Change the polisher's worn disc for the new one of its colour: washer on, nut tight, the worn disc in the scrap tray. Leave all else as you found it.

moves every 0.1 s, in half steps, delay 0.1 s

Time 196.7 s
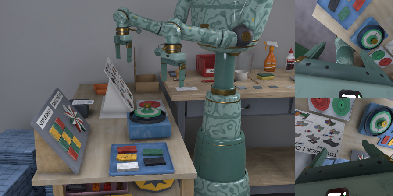C517 R467578663501600500556500417110e534539683 L525586578499600500445500583110e596539592

B503494521
hold
hold
hold
hold
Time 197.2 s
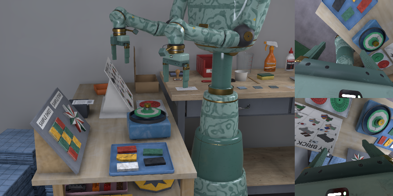C517 R466578659500600500559500419110e532539682 L527586576499600500442500581110e597539593

hold
hold
hold
hold
R514498483500494500495 L518494491
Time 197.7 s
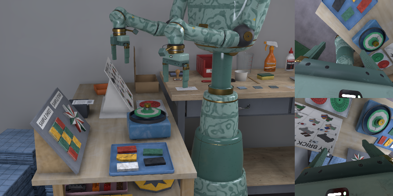C517 R466578659501600500559500419110e532539682 L526586576499600500442500581110e597539593

R526500465500488500484 L535490480
R543500445500480500500e526504488 L558488465
R557498428500474500488e525504495 L574482455
R563496420500472500500e517504504 L582480451
R565498419500472500489e510504503 L582480451
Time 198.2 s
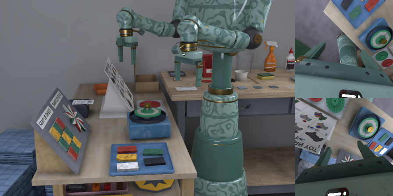C517 R479578643500600501573500432082e538540680 L543582567499600500442499581110e609542592

R562500419500472500500e504502498 L583480449
R562500419498472499489e499498494 L582478448
R561498420498472499500e495494491 L582478448
R557498425498474499496e491494485 L585480448
R544498443498482499500e494494485 L583480449e552498484
